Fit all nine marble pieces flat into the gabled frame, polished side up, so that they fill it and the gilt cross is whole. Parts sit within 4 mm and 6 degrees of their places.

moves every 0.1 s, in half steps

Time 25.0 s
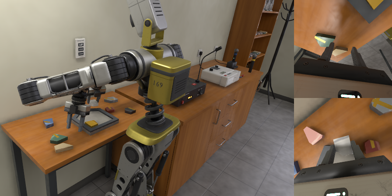C524 R437657561482593533588500548047e500604592 L430658484491595472595500470052e410589434

R528500471500538500500e471478490 L486500462500538500500
R530500470500538500500e472478489 L484498463502538499500
R530500470499540498500e472476487 L484500463502538499500
R528498471499540498500e473478486 L484504463500538500500
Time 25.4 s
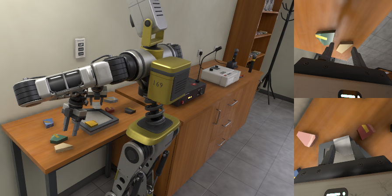C524 R443657555492593537598500521047e494599590 L427658476484596476583500444052e413585424

R528498471500538500500e473478486 L484510463500538500500
R528500471500538500500e476478487 L486518467499538498500
R530500470500538500500e475476485 L490522469499536498500
R528498471500540500500e477476485 L492520479502528499500
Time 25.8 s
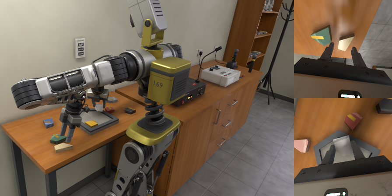C524 R449657549503593538600500493047e489594587 L424661469478596481564500423052e417582415

R527500469500540500500e478474486 L497514488502520499500
R527500469500538500500e478472486 L498508496500510500500
R529500468500538500500e482478486
R529502468500538500500e489494487
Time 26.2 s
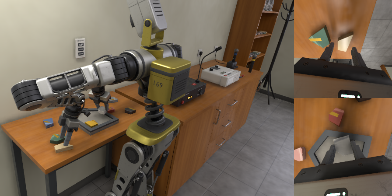C524 R455657542513593535594500465047e484589583 L424663467477596484556500417052e418581413

R527506469500538500500e496512487
R528514471500538500500e495506489
R523516473500538500500e495502489
R515514481500530500500e499506494
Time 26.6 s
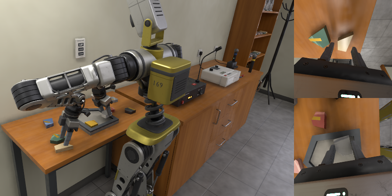C524 R461659536522593530580501440047e483590581 L424663467477596484557500418052e418581413

R508510489500520500500
R505504496500510500500
hold
hold
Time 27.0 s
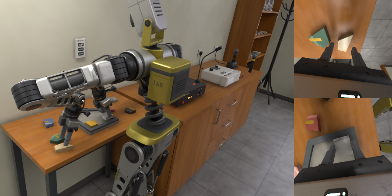C524 R462661535525593528574501432047e483591580 L424663467477596484557500418052e418581413

hold
R500502500
R500504500
R500508500 L500502500500502500500
R500510500 L500508500
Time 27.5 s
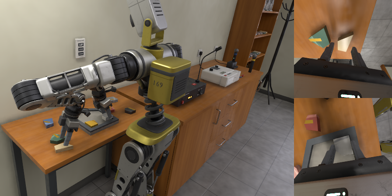C524 R462662535525593528574501432047e483592580 L424663467477596484556500417052e418581413

R502512499 L500516500
R502514499 L500520500
R503512501 L500522500
R505508502 L500520500
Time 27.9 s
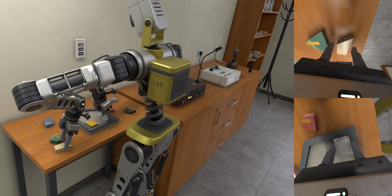C524 R463664535525593528574501433047e483593579 L424667467477596484556500417052e418583414

L500514500
L500508500
R500502500500502500500
hold
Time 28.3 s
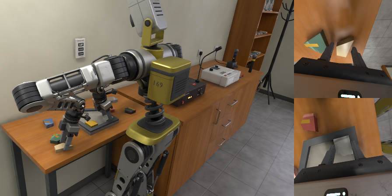C524 R463665535525593528574501432047e484593580 L424670467477596484556500417052e417584415

R500502500500500500510 L500500500500500500460
R500502500500500500506 L500500500500500500460
L500500500500500500461
hold
hold
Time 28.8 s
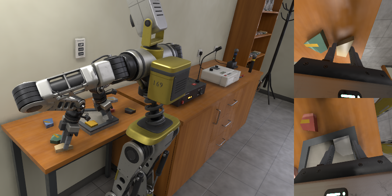C524 R463665535525593528574500432053e484594580 L424670467477596484556500417039e417584415

R500496500 L500494500
R500492500 L500486500
R500486500 L500474500
R500482500 L500466500
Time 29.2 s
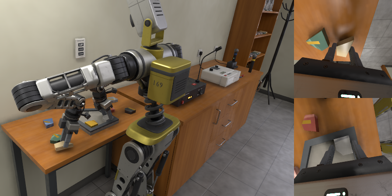C524 R463663535525593528574501432053e484593580 L424666467477596484556500417039e418583414

R500480500 L500466500
R503482501 L500472500
R500488500 L500484500
R500496500
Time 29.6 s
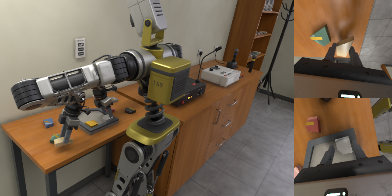C524 R463660535525593528573501432053e483591581 L424661467477596484556500417039e418580412

L500500500
hold
R500500500
hold
R499498503498504501500 L501496502500496500500
R499498507495510504500 L501492506500490500500
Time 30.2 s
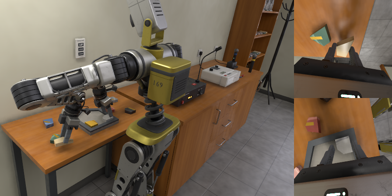C524 R463660535525593526572500431053e484591581 L424661467477596484558500418039e418580412

R498496523491518509539 L505488520500480500500
R498496546488526512500 L512482534500470500500
R496494564488530517500 L517482549500464500500
R496494575486532518500 L521486557500462500500
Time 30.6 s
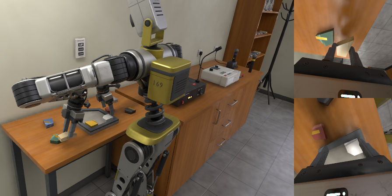C524 R462659544520597516560501420092e492590593 L426658474481596480572500431039e414583420

R494496579487532520500 L522490558498462501500e472522580
R495500580489534519500 L520496559500462500500
R495500580492534520500 L520500559501462502500
R493500581494532521500 L522500558501460502500
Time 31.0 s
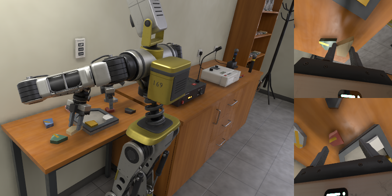C524 R461658563507600503535501406092e508588606 L431657488488596474590500457039e410588436

R493500581494532521500 L523500560500462500500
R492502584494532521500 L521500561500462500500
R493502586495532522500 L521500561500462500500
R493500586497534521500 L521500561501462502500
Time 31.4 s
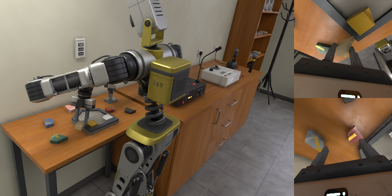C524 R459658579493600499515500401092e524587613 L435657500495596472598500482039e409594450

R492500584500534522500 L523500560503462501500
R492506584500532522500 L523500560502462499500
R494512583502532521500 L521500561500462500500
R494518579504532522500 L521498561500462500500
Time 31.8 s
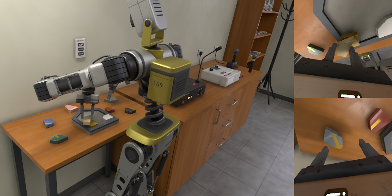C524 R457660597477597502490500400092e536586616 L439657513503596472599500510039e411598462

R496520560503528521500 L521498561501462502500
R496516538503522514500 L521500561503462501500
R497508517502514508500 L521500561502462499500
R499504507 L521500561500462500500
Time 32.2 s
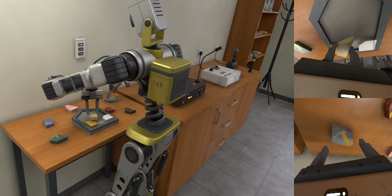C524 R456663606468594509474500404092e541588615 L444657526511596474592500538039e415600472

L522502563500462500500
L522502563501462502500
R501500497 L520504559501462502500
L518506556502462499500
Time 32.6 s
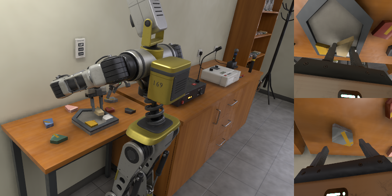C524 R456663606467594509473500404092e541588615 L449658541518596478576501565039e420602482

L515506544502466499500
L509506527500476500500
L504504513500486500500
hold
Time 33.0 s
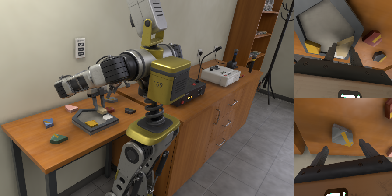C524 R456663606467594509473500404092e541588615 L450659546522596482564500577039e422604486

L500500500500498500500
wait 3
L500500500
L503504501
R500504500 L503510501
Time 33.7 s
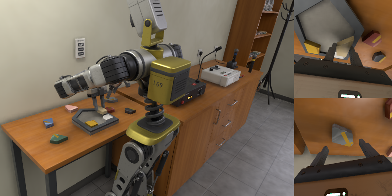C524 R456663606467594509473500404092e541588615 L451659546522596482564500577039e423604486

R500508500 L502516499
R500516500 L500518500
R500522500 L501520502
R500524500 L503516501
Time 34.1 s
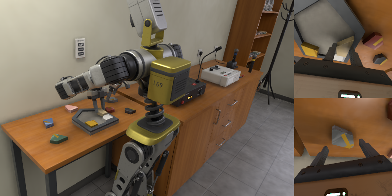C524 R456666606468594509473500404092e541589615 L451663546522596482564500577039e424605486

R500520500 L504512500
R500514500 L503506501
R500508500
hold
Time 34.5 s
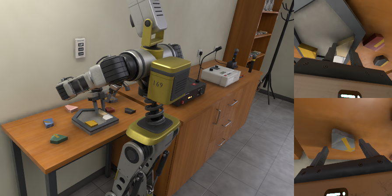C524 R456669606467594509473500404092e540591614 L451665546522596482564500577039e424606486

hold
R500500500501498502460 L500500500500500500510
R500500500501498502460 L500500500500500500507
R500500500500500500460
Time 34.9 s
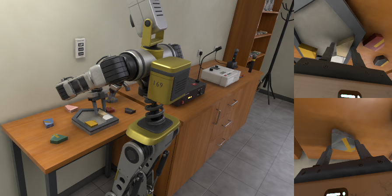C524 R456669606467594509474500403068e540591614 L451665546522596482564500577047e424606486

R500500500500500500490
R500498500500500500490
R500494500500500500490e497490504 L500498500
R500486500 L500494500
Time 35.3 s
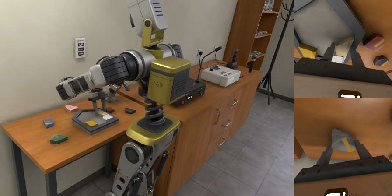C524 R456669606467594509474500403068e540590615 L451665546522596482564500577046e424606486

R500474500 L500486500
R500464500 L500482500
R500464500 L500480500
R500470500 L500482500
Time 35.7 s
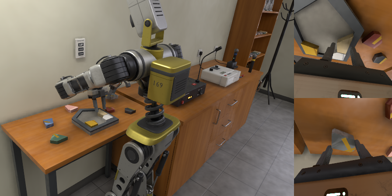C524 R456662606467594509474500403068e541587616 L451661546522596482564500577046e423605486

R500484500
R500494500 L500496500
hold
hold
L496500497501506502500
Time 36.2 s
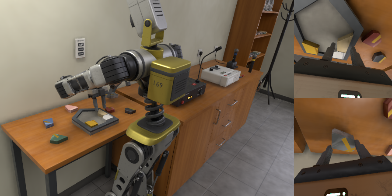C524 R457661606467594509474500403068e542587616 L451660547522596482564500577046e423604486

L490498494501516502539
L476494487504526503500
R499498498 L464494480504534503500
R498494492500494500500 L455494475504536505500
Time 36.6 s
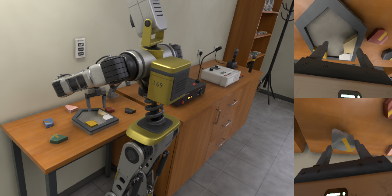C524 R456661606467594509475500403068e542587616 L445659543515597480579500562085e421602485

R493490481500486500500 L450494475504536505500
R486484458500474500500 L450496475505538502500
R477482434500466500500 L450500475505538502500
R472484416500464500500 L449500473505538502500
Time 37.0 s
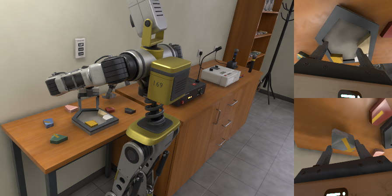C524 R454658597466594503491500400068e539586616 L436658539509598481591500541085e416599479

R470488410500464500500 L449500473505538502500
R470494406500462500500e446506490 L450500475505536502500
R471498408500462500500e440506487 L450500475505536502500
R471498408500464500500e439506485 L450500475504538500500
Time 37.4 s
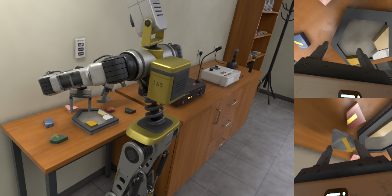C524 R447657575467594493522501402068e528588614 L424658532502599484599500511085e412595471

R471498408500464500500 L450500475504538500500
R470502406500462500500 L451500477506536499500
R471504408498462501500 L451500477506536499500
R474504415498464501500 L452500474506538499500
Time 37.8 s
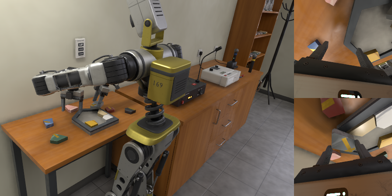C524 R440657555470594484548500412068e514591608 L413658527498599488599500483085e409592464

R477504425500466500500 L452500474506538499500
R484504448500472500500 L451500477505538497500
R491504473500480500500 L451500477505538497500
R497502490 L453500476505536497500
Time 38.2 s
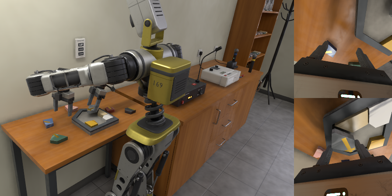C524 R438659546473594479563500422068e506592603 L404658522497600493591500459085e408590456

L455500475504536498500
L453504476503538496500
L453510476505538496500
R501498502500498500500 L456518477505538496500
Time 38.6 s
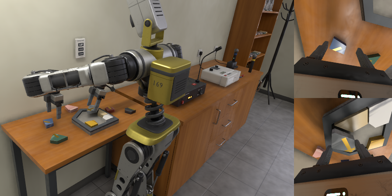C524 R438659546474594479563500423068e506592603 L393660517498600497574500433085e407588450

L464524480505536496500
R500498500500500500500 L475522485503528496500
L488516493502520499500
L495508498502510499500
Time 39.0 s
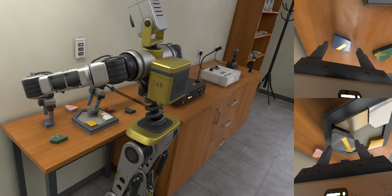C524 R438659546474594479564500423068e506592603 L388664514499600500560500420085e408589448

hold
L500498500500500500500
hold
hold
R500502500
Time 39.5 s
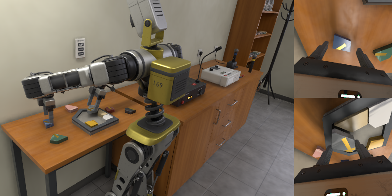C524 R438659545474594479564500423068e506592603 L388664514500600500560500420085e408589447

R500504500 L500502500
R500510500500498500500 L498504501
R500516500 L498508501500502500500
R503520501 L498516501
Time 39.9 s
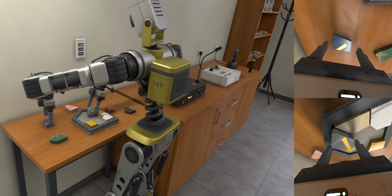C524 R438661545474594478564500424068e506593603 L388665514500600500560500420085e408589448

R504520503 L500522500
R503516505 L502522499
R503512505 L500520500
L500514500
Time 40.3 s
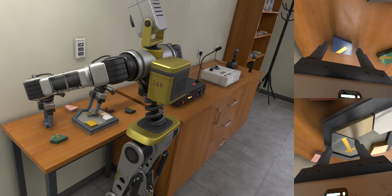C524 R438665546474594478564500423068e507595602 L388669514500600500559500420085e408591449

R501502502 L501508502
R500500500
hold
R500500500500500500510 L499500498500500500460
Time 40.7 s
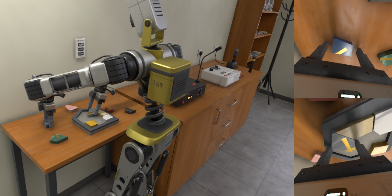C524 R438665546474594478564500423068e507595602 L388670514500600500559500420085e409592449

R500500500500500500506 L499500498500500500460
L500500500500500500460
L500500500500500500490
L500500500500500500490
R500498500 L500494500500500500490
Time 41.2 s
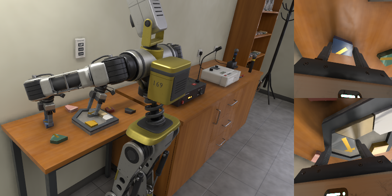C524 R438665546474594478564500423074e507595602 L388670514500600500559500420061e409592449

R500494500 L500486500
R500486500 L500474500
R502480499 L501464502
R500480500 L500464500
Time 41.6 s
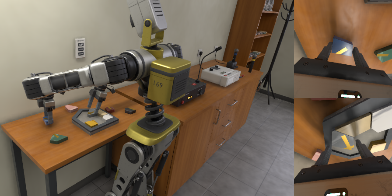C524 R438662546474594478564500423074e507594603 L388664514500600500559500420061e408590448

R500482500 L500472500
R500488500 L500484500
hold
hold
hold
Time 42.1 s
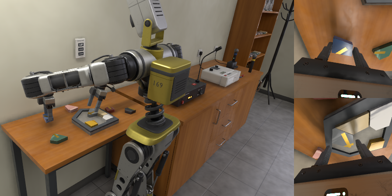C524 R438660546474594478564500423074e507593604 L388662514500600500559500420061e407588447

R504498505 L501496502500492500500
R513496514500502500500 L504490503500484500500
R531492532502502499500 L511484508500474500500
R548490548501502497500e550478534 L515482513500466500500
